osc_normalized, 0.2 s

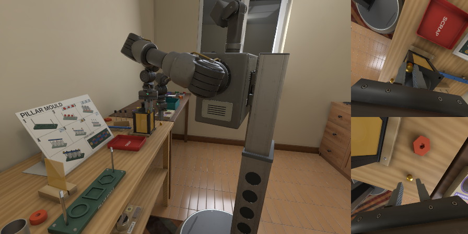R 570 -234 859, 0 0 -100, 80 -60 0, 34. L 526 -31 969, 0 0 -100, 86 50 0, 18. Base. Camera -134 827 1267, 46 -84 -30, -87 -49 2

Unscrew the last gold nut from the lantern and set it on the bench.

[0.000, 0.000, 0.000, 0.000, 0.000, 0.000, 0.38, -0.001, 0.001, 0.006, 0.001, 0.001, 0.609, 1.00, 0.000, 0.000, 0.000]
